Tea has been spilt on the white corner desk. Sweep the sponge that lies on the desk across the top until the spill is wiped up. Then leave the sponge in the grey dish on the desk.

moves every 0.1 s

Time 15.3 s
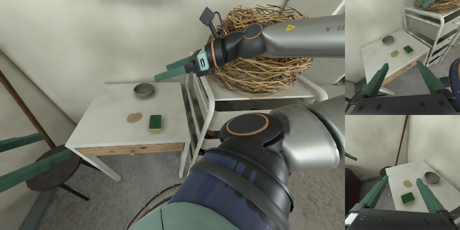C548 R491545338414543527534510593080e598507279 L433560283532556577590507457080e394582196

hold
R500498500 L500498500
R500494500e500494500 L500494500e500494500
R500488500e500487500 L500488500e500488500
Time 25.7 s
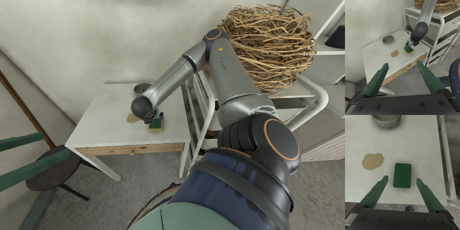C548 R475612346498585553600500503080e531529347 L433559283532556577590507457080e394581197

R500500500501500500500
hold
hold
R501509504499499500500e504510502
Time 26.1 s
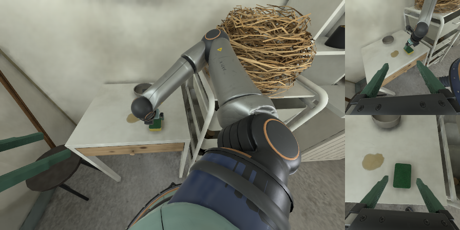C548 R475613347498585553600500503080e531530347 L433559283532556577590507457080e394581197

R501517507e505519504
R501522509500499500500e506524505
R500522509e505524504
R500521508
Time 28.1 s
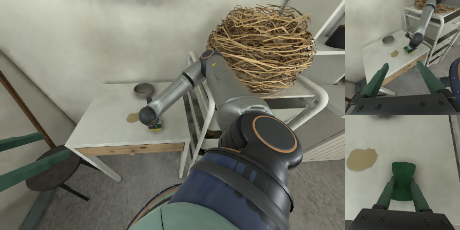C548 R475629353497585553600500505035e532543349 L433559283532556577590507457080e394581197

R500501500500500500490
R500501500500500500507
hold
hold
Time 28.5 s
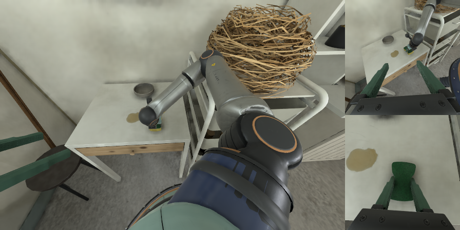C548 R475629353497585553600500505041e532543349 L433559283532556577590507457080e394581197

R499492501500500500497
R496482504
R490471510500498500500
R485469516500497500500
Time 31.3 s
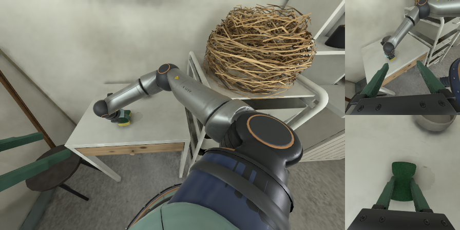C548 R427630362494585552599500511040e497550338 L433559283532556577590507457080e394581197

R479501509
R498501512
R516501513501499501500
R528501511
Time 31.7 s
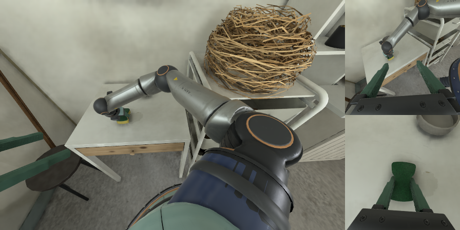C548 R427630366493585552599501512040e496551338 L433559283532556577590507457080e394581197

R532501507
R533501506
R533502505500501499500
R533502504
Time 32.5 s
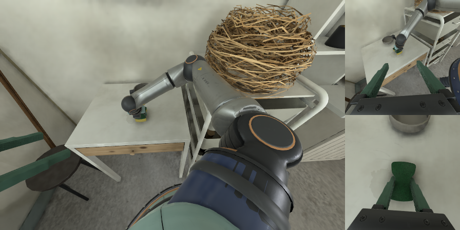C548 R453630369493585553599501512040e519547348 L433559283532556577590507457080e394581197

R533502504
R529502503
R523502503
R514502502
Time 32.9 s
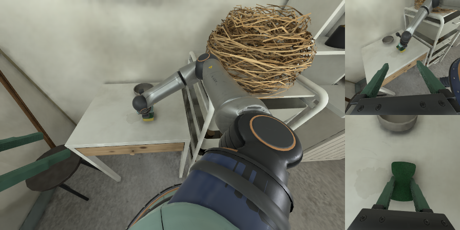C548 R463630371493585553599501512040e530546349 L433559283532556577590507457080e394581197

hold
hold
hold
R501494502500500500500
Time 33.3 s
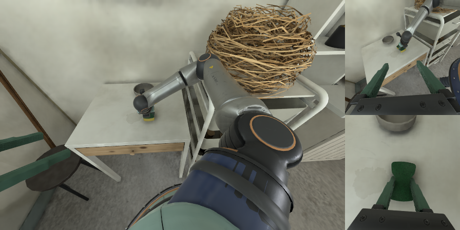C548 R463630371493585553599500512040e530546349 L433559283532556577590507457080e394581197

R502486504500499500500
R500473509501498500500
R497465514501497500500
R493467524502496500500
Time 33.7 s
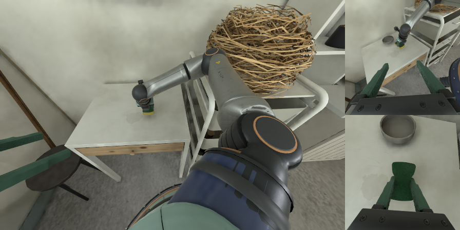C548 R463618376491584554599501516040e534542349 L433559283532556577590507457080e394581197

R489473535503494500500
R487484542503493501500e499493499
R485494545504492502500
R485500547504492501500
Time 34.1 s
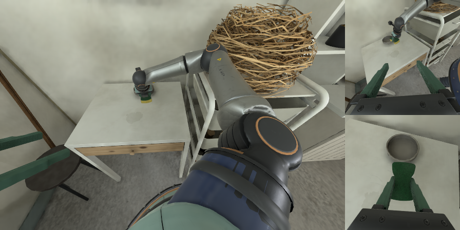C548 R457611394484581556596501526040e534539349 L433559283532556577590507457080e394581197

R486502547504492501500
R485502547504492501500
R485502545504492501500
R486503543504493501500
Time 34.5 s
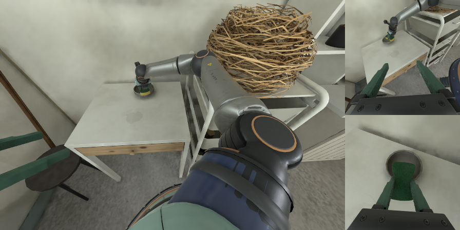C548 R450612414477578558593500537040e527544349 L433559283532556577590507458080e394581197

R487502539503494502500
R490502530503495501500
R493502520502496501500
R497501509
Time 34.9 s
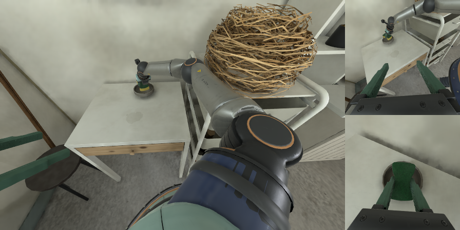C548 R447613426471576559590500543040e518549347 L433559283532556577590507457080e394581197

R499500503
R500500501501500500500
hold
hold
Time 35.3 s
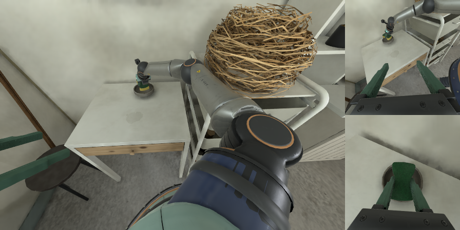C548 R446613426471575559590500544040e518550347 L433559283532556577590507457080e394581197

R500506503
R499512506
R499515506
R499516504
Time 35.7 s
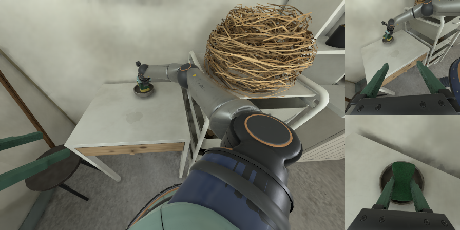C548 R446618428471575559590500543040e515553346 L433559283532556577590507457080e394581197

R500517502
R499517500
R500516500
R500512500
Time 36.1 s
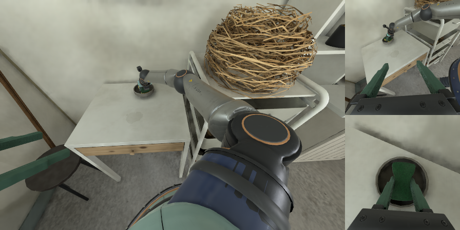C548 R446625429471575559590500543040e511558344 L433559283532556577590507457080e394581197

R500507500
hold
hold
hold
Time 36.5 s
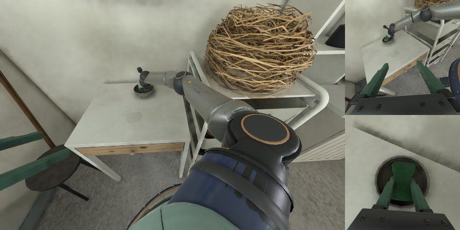C548 R446626429471575559590500543040e511559344 L433559283532556577590507457080e394581197

R500501500500500500535
hold
hold
hold
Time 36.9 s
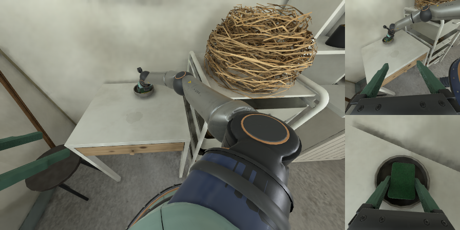C548 R446626429471575559590500543070e511559344 L433559283532556577590507457080e394581197

R500499500
hold
R501495499
R501488497
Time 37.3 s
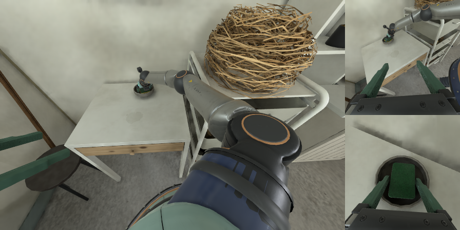C548 R446625428471575559590500543075e512559344 L433559283532556577590507457080e394581197

R503479495
R505473491e519474509
R507467486
R510465480
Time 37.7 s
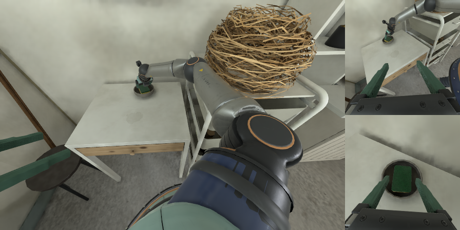C548 R449613423471575560590500543075e520549348 L433559283532556577590507457080e394581197

R512465476
R512465474
R510471477
R507479484
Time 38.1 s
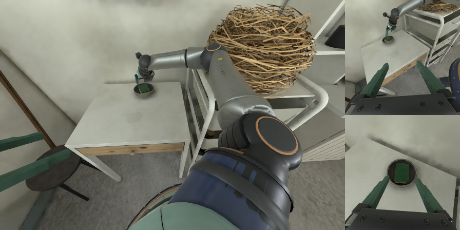C548 R453599413471575560590500544075e534539349 L433559283532556577590507457080e394581197

R504488491
hold
hold
R500500500
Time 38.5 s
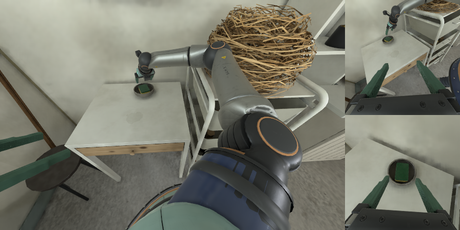C548 R454597412471575559590500543075e536538349 L433559283532556577590507457080e394581197

hold
hold
hold
hold
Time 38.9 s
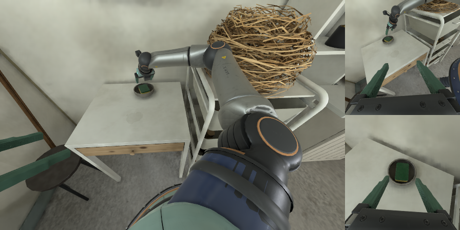C548 R454597412471575559590500544075e536538349 L433559283532556577590507457080e394581197

hold
hold
hold
hold
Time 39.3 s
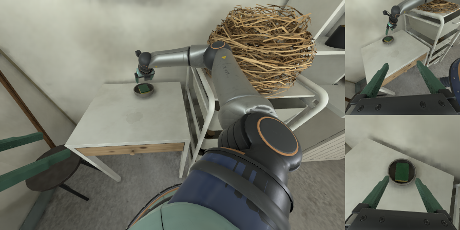C548 R454597412471575559590500544075e536538349 L433559283532556577590507457080e394581197

hold
hold
hold
hold
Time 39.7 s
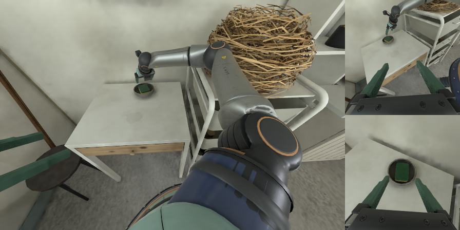C548 R454597412471575559590500544075e536538349 L433559283532556577590507457080e394581197

done
